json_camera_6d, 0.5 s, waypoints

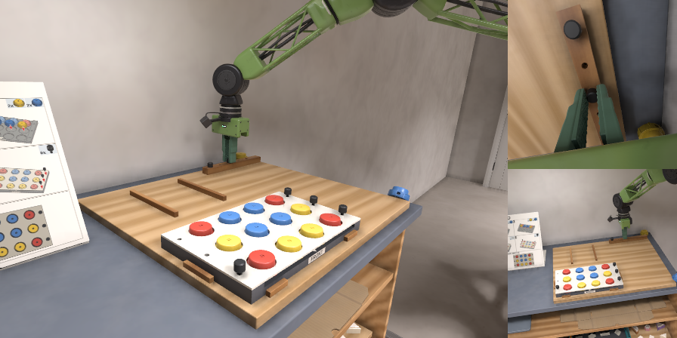R -74 -19 1016, -5 96 27, -75 -22 63, 15. Base. Camera 301, 5 -96 -28
{"arm": {"position": [-0.074, -0.019, 1.016], "rotation": [-0.660, 0.175, -0.731, -0.750, -0.215, 0.626], "gripper": 0.015}, "base": [0.000, 0.000, 0.000]}

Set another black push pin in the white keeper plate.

{"arm": {"position": [-0.074, -0.045, 0.996], "rotation": [-0.660, 0.175, -0.731, -0.750, -0.215, 0.626], "gripper": 0.007}, "base": [0.000, 0.000, 0.000]}
